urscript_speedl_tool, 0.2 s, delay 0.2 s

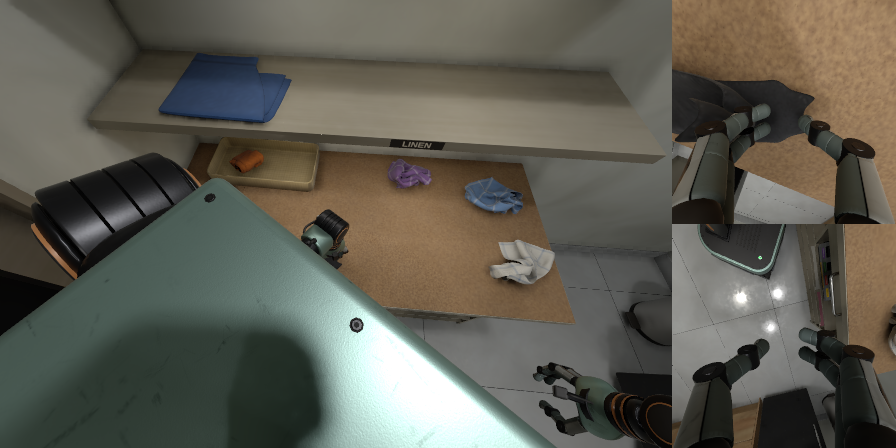R 448 646 -63, -5 99 9, 27 -7 96, 32, tips 0 -25 145, 12 24 147, -12 24 146. L -21 805 293, -4 100 -1, 93 4 37, 30, tips 0 25 145, 12 -23 147, -12 -23 147. Base. Head 40 62. Camera 1633, 0 88 47, 100 0 0

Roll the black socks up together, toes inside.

speedl(in_tool([0.000, 0.000, 0.000, 0.00, 0.00, 0.00]), a=5) # right
rq_move(190) # right
set_thumb([0.000, 0.000, 0.000]) # right
set_index([0.000, 0.000, 0.000]) # right
set_middle([0.000, 0.000, 0.000]) # right
speedl(in_tool([0.000, -0.006, 0.016, 0.00, 0.00, 0.00]), a=5) # left
rq_move(194) # left
set_thumb([0.000, 0.000, 0.000]) # left
set_index([0.000, 0.000, 0.000]) # left
set_middle([0.000, 0.000, 0.000]) # left
set_base([0.000, 0.000, 0.00])
set_head([0.00, 0.00])
